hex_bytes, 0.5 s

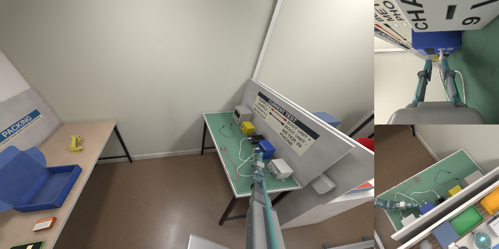R 577 817 613, 46 0 89, 0 100 0, 22. Base. Camera 877, 0 63 78, 100 0 0

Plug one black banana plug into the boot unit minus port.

4186229FB6396CF4B1BE1800800800
